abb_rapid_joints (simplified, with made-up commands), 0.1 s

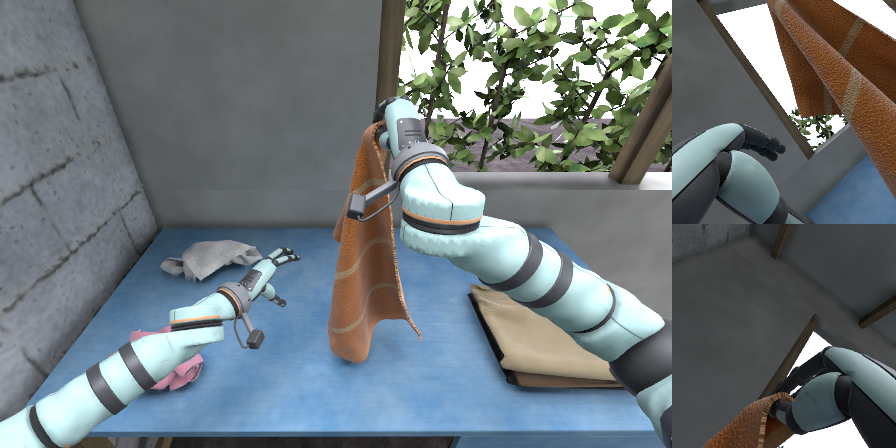R joints 63 36 -39 115 5 -78 92, 576 -64 1345, 93 18 -33, 34 -3 94, 0, tips 14 37 103, 17 46 105, 1 45 105. L joints 35 40 -40 97 10 -21 63, 585 98 1030, 55 -47 -68, -67 24 -71, 81, tips 13 9 104, 18 -86 105, 3 -88 105. Torso joints 339. Base. Head 0 32. Camera 105 1 1489, 83 0 -56, 0 -100 0
T_ROB_R: MoveAbsJ [63.3,36.5,-38.6,114.8,4.6,-78.2,92.5], v10, fine, tool0;
T_ROB_R: g_MoveTo 0.0;
T_ROB_R: Set_thumb [13.9,36.8,103.0];
T_ROB_R: Set_index [17.4,46.0,105.4];
T_ROB_R: Set_middle [0.6,45.2,104.9];
T_ROB_L: MoveAbsJ [34.9,40.1,-40.0,97.0,9.8,-20.7,62.9], v10, fine, tool0;
T_ROB_L: g_MoveTo 80.6;
T_ROB_L: Set_thumb [12.7,8.8,103.6];
T_ROB_L: Set_index [17.8,-85.9,104.9];
T_ROB_L: Set_middle [3.5,-88.0,105.4];
Set_torso [339.4];
Set_base [0.0,0.0,0.0];
Set_head [0.0,31.5];

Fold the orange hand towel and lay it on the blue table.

T_ROB_R: MoveAbsJ [63.3,36.4,-38.5,114.8,4.6,-78.3,92.5], v10, fine, tool0;
T_ROB_R: Set_thumb [19.0,72.8,78.0];
T_ROB_R: Set_index [15.5,18.4,88.8];
T_ROB_R: Set_middle [4.7,32.3,97.0];
T_ROB_L: Set_thumb [12.8,11.4,103.2];
T_ROB_L: Set_index [18.1,-90.0,104.4];
T_ROB_L: Set_middle [3.5,-90.8,105.2];
Set_head [0.2,31.6];
